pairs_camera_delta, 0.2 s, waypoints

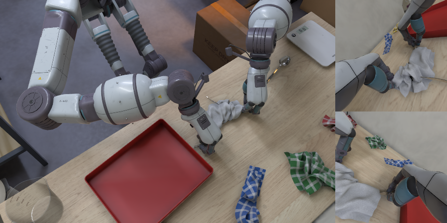R 127 106 998, 0 50 87, 61 69 -40, 0, tips 22 48 153, 31 64 154, 5 65 154. L 289 -14 1058, 0 50 87, -10 -86 50, 0, tips 21 -50 153, 31 -63 155, 7 -55 152. Base. Camera 1790, 0 -50 -87

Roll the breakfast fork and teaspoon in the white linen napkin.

R: position x=+0 y=+0 z=+0 thumb thumb_x=+5 thumb_y=+21 thumb_z=-8 index index_x=-2 index_y=-15 index_z=-7 middle middle_x=+1 middle_y=-7 middle_z=-4 | L: position x=+5 y=-5 z=+1 thumb thumb_x=+5 thumb_y=-34 thumb_z=-15 index index_x=-3 index_y=+24 index_z=-11 middle middle_x=+0 middle_y=+6 middle_z=-4 | base forward=+0 left=+0 turn_left=+0.0
